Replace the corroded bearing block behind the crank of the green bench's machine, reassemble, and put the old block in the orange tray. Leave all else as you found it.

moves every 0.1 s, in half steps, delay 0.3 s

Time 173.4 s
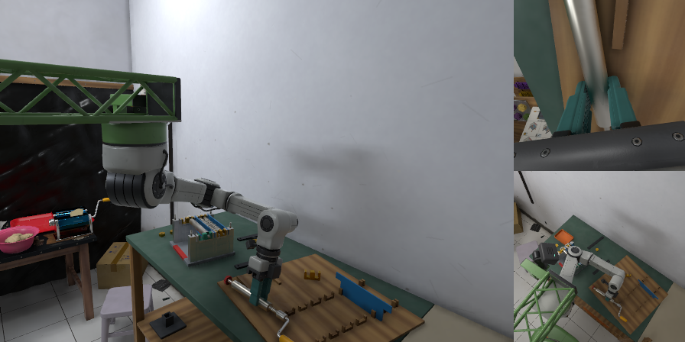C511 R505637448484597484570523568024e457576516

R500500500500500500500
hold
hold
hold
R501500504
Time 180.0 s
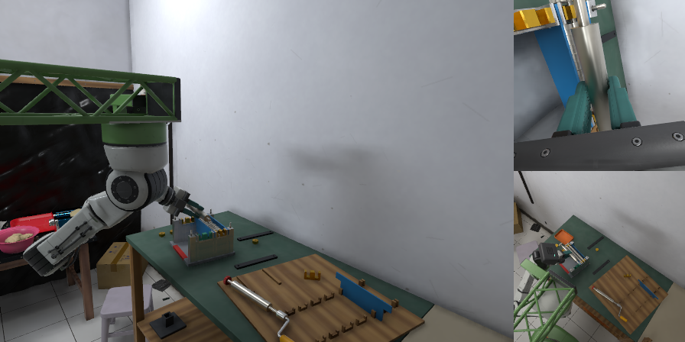C511 R450600534569559542550419531024e357600456

R518500483480500534500e504408596
R524502477480500534500e521416597
R534502471479500532500e539422601
R545500463479502532500
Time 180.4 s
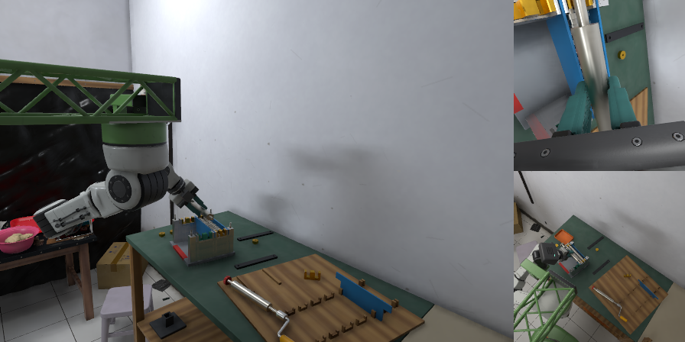C511 R453599531551580532568440542024e355581476

R561502451481502530500
R577502440482500527500
R585502433488500521500
R588502431494500513500e614472579
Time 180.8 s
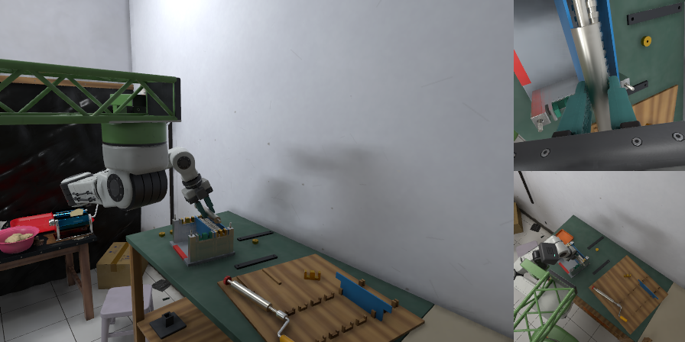C511 R463600523531593519579464549024e366566498

R589502427494502506500e613480565
R586502424496502506500
R583504423496500506500
R583508421496500506500
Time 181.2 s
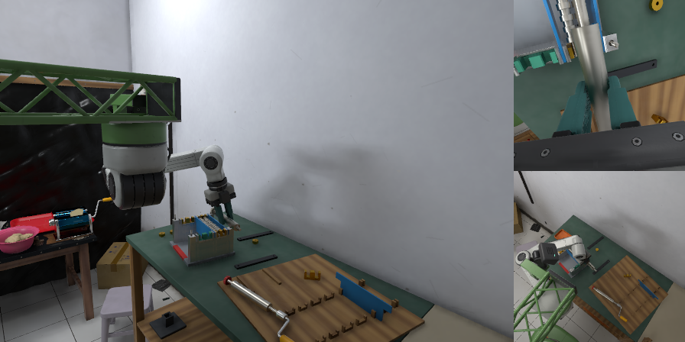C511 R481601509519597512583477551024e390560516

R581514421495500504500
R578522420498500505500e632506514
R578526420498502505500e632506503
R579526422496502506500e627508494
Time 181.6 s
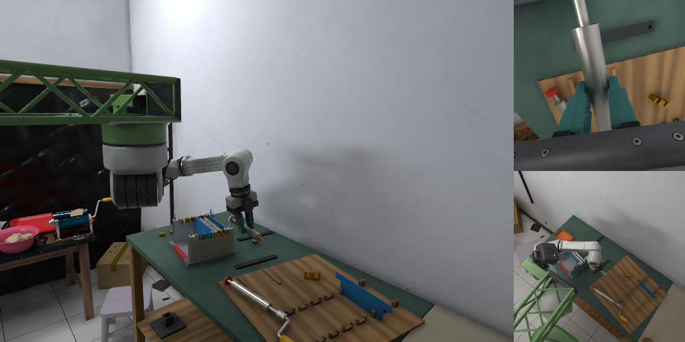C511 R499603492515598509584482551024e418559524

R579526422496500506500
R578526420496500506500
R578526420496502506500
R577526423495500504500
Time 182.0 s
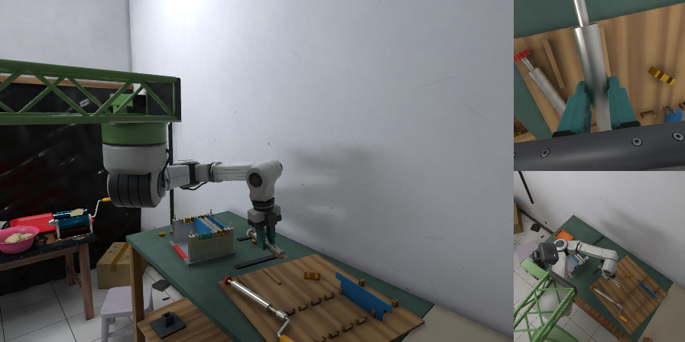C511 R516610475511599507585488551024e446561523

R579526422497500503500e606512451
R579524422498502505500e602508446
R580524424496502506500e596508440
R578526425496500506500e587514434
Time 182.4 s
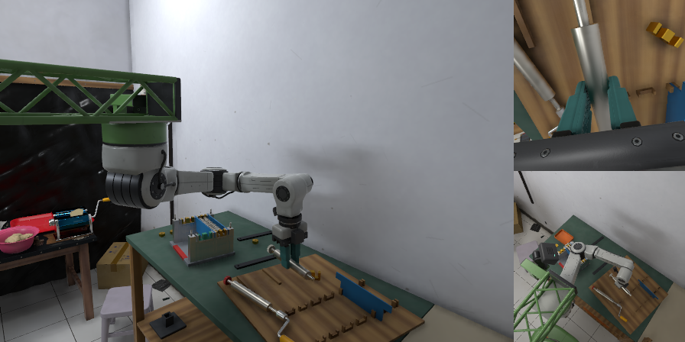C511 R533616459506600503585493551024e471565514

R573528428497500503500e578512433
R565532437497500503500e565512437
R542536462
R518536483498500501500
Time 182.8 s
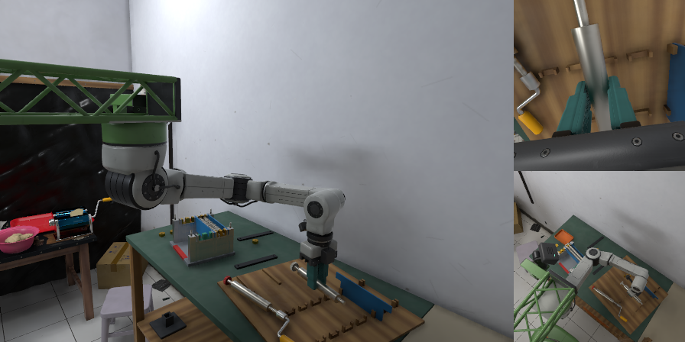C511 R550622442502600501586498551024e490568500

R504522499
hold
hold
R500498500
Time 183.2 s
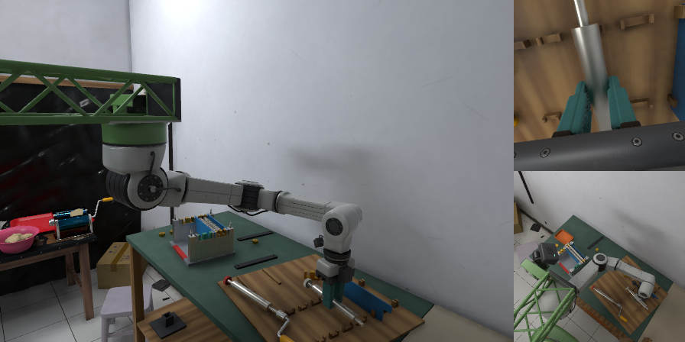C511 R555629437500600500586500551024e495571494

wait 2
R500508500
R501520502
R501526502
R498520501
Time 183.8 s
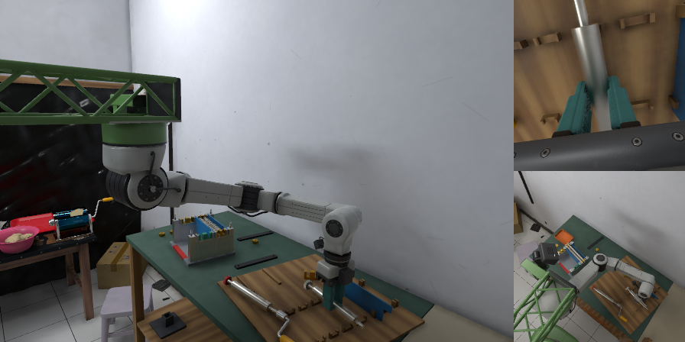C511 R556630437500600500586500551024e495572494

R498510501
R500500500
hold
hold
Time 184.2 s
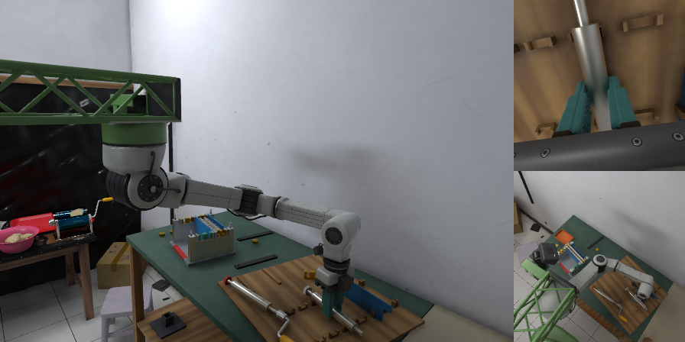C511 R556635437500600500586500551024e494574493

hold
R500500500501500502511
hold
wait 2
R499496498
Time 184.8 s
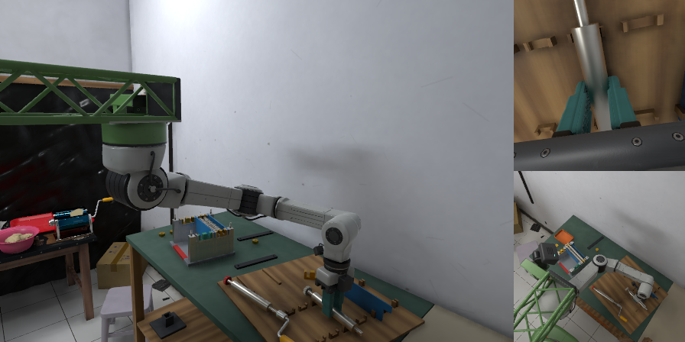C511 R556635437500600500586500551028e495574493

R500476500
R495454504500498500494
R472448522500486500500e478474533
R443454543500474500500e454480552
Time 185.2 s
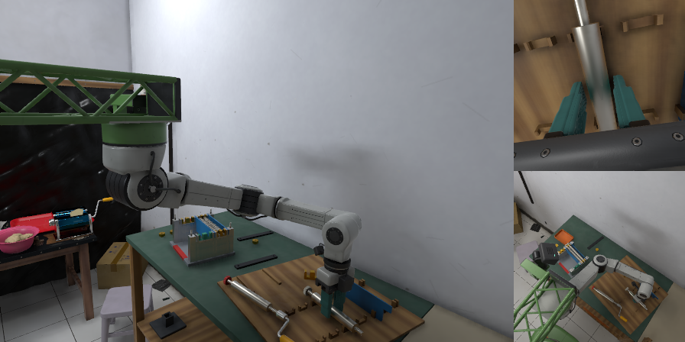C511 R556633437500600500586500551035e495573493

R423464558500464500500e431494564
R415474565500460500500e417504565
R410480569501458502500e409506561
R410480569501458502500e405502556
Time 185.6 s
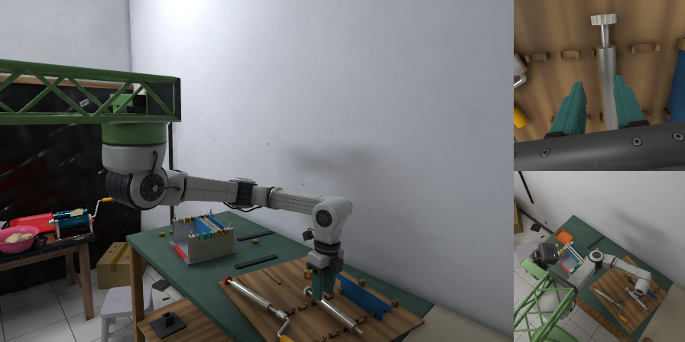C511 R545623445500600500576500565029e486570503

R410480569501458502500
R410480569501458502500e396486548
R410480569499458503500e389468547
R410480569500458500500e382472539
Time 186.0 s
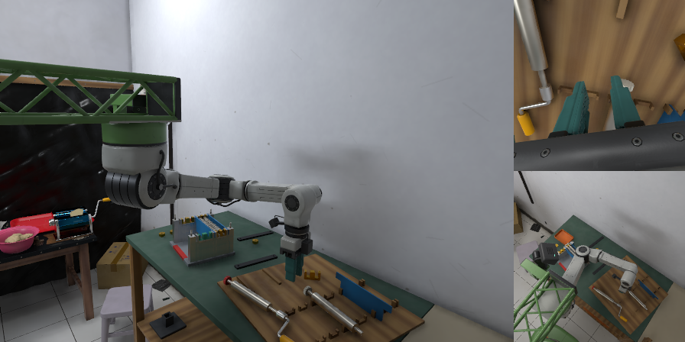C511 R526619460501600500553499585029e466571515

R409480567500458500500e378486527
R409478567501458502500
R410478569499458503500e374472509
R412480569500458500500e370454503
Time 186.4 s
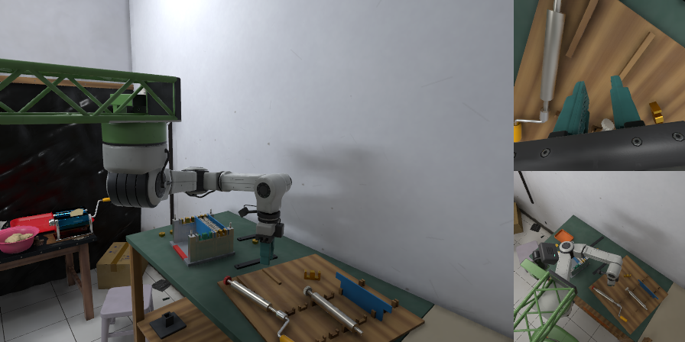C511 R507615474501600500524500597029e441566523

R412480569500458500500e370466490
R412480569501458502500e376480479
R410478569501460502500e379500468
R410478569500460500500e386506457
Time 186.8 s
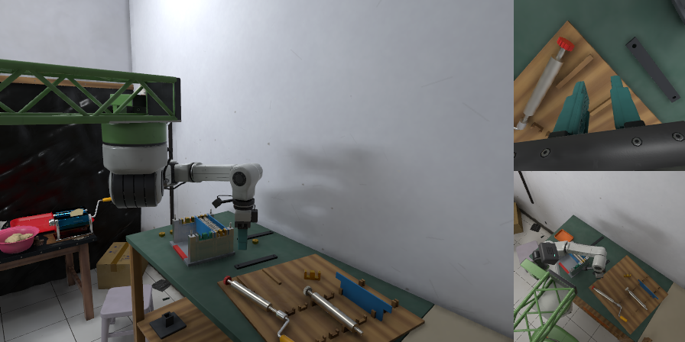C511 R488610489501600500493500600029e413559523

R411480567498458501500
R415482565501460502500
R432490553501468502500
R452498538500478500500
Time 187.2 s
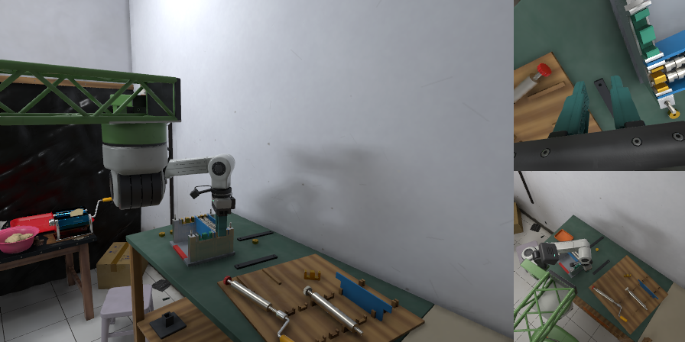C511 R468606504500600500463500593029e387559514

R475502519500488500500
hold
hold
hold
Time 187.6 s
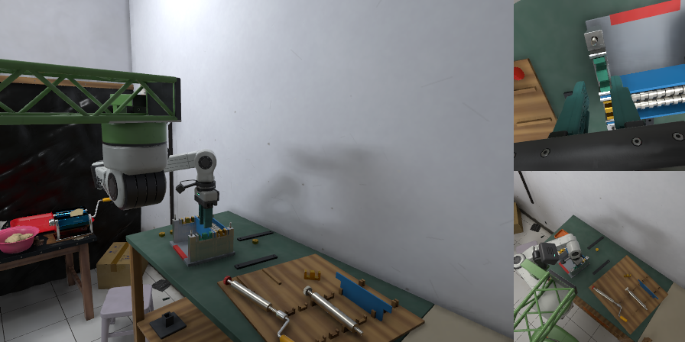C511 R457605512500600500447501585029e376560507

hold
hold
hold
R502500499
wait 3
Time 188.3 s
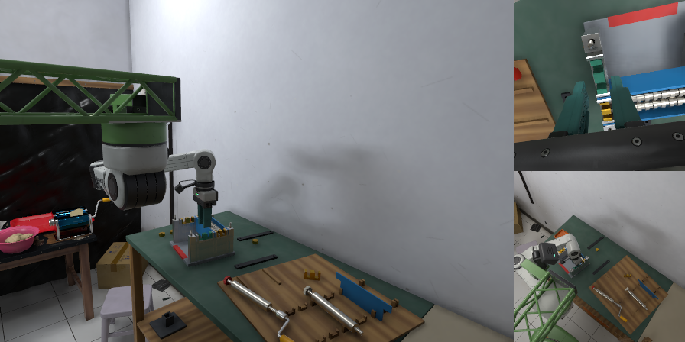C511 R457605512500600500447500585029e376560508

R500518500
R500536500
R499540498
R500534500e496512495
R500530500
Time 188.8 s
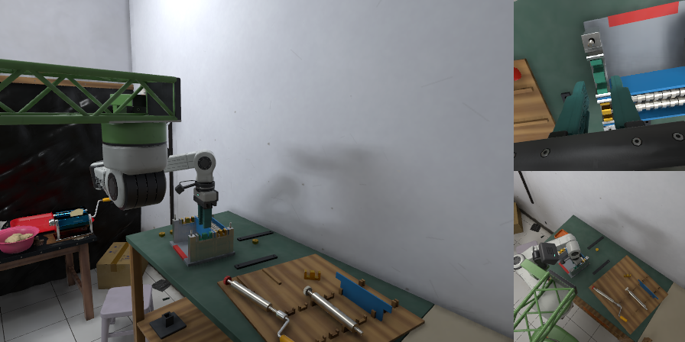C511 R457608512500600500447500585029e376562507

R500526500
R499516498
hold
hold
